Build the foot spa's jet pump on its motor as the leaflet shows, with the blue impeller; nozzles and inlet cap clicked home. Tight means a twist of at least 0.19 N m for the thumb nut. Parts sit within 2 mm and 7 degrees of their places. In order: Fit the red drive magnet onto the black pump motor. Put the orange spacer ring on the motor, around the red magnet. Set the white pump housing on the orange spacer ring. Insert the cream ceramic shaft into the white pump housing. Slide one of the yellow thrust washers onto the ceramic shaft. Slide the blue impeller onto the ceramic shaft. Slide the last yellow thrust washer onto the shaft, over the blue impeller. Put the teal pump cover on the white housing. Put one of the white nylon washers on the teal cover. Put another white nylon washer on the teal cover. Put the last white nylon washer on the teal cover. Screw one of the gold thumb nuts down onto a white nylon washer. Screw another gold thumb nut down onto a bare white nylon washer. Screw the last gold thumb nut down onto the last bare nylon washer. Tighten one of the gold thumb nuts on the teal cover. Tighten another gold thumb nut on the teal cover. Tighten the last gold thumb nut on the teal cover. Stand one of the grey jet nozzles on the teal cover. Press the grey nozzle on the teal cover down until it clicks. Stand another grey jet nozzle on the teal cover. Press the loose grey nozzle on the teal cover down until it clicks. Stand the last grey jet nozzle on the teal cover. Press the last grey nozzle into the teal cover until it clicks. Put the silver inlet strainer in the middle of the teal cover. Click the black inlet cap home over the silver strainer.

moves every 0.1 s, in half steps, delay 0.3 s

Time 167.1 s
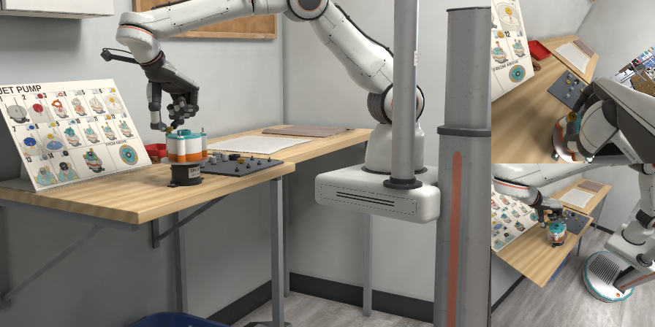C510 R450543634502600502548498588015t524540655i524592656m509562605r486557594l470556584e538463621

R566520566501492498500
R567530569501490498500
R568530572502490501500
R571530571502490501500
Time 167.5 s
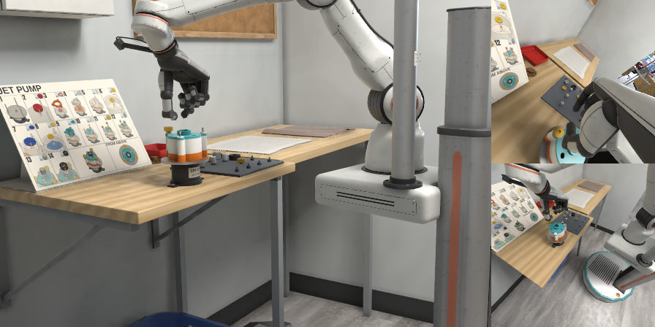C510 R460540644502600501543498590016t524540655i525593656m509562605r486557594l470556584e550453627

R569530570501490498500
R567530569501490498500
R567532569503490499500
R569534570503490499500
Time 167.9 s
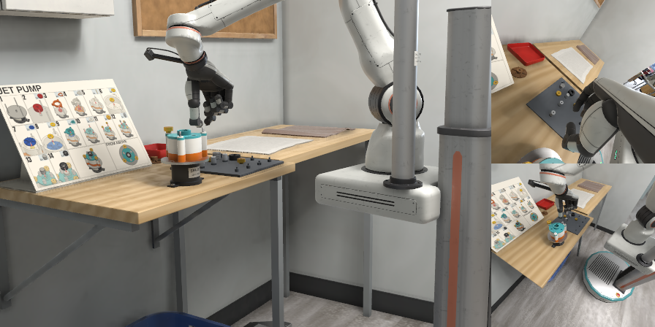C510 R475548660501600501535498594016t524540655i525593656m509562605r486557594l470556584e565446632

R565538568503490499500
R554554559503492499500
R540568543503494499500
R523564522
